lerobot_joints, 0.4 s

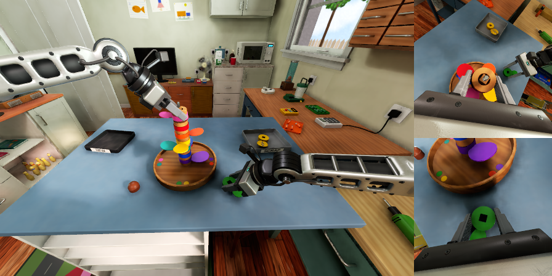R joints 85 41 -107 112 -112 33 15, 437 -25 17, 27 58 -77, 91 -42 0, 49. L joints 110 55 -97 101 -69 58 -13, 513 154 236, 35 -54 -77, -83 -56 0, 49. Torso joints 361. Base. Head 8 36. Camera 127 12 430, 80 11 -59, 14 -99 0
{"right_j1.pos": 84.9, "right_j2.pos": 41.0, "right_j3.pos": -107.4, "right_j4.pos": 112.4, "right_j5.pos": -111.7, "right_j6.pos": 33.1, "right_j7.pos": 15.1, "right_grip.pos": 45, "left_j1.pos": 110.1, "left_j2.pos": 55.2, "left_j3.pos": -97.2, "left_j4.pos": 100.6, "left_j5.pos": -68.6, "left_j6.pos": 57.7, "left_j7.pos": -12.6, "left_grip.pos": 45, "t1.pos": 361.3, "forward.pos": 0.0, "left.pos": 0.0, "turn_left.pos": 0.0, "pan.pos": 8.0, "tilt.pos": 36.1}

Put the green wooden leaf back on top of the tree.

{"right_j1.pos": 85.7, "right_j2.pos": 41.3, "right_j3.pos": -107.1, "right_j4.pos": 112.8, "right_j5.pos": -110.8, "right_j6.pos": 33.7, "right_j7.pos": 14.8, "right_grip.pos": 38, "left_j1.pos": 109.1, "left_j2.pos": 55.4, "left_j3.pos": -97.5, "left_j4.pos": 101.0, "left_j5.pos": -69.2, "left_j6.pos": 56.9, "left_j7.pos": -12.9, "left_grip.pos": 60, "t1.pos": 361.3, "forward.pos": 0.0, "left.pos": 0.0, "turn_left.pos": 0.0, "pan.pos": 8.0, "tilt.pos": 36.1}
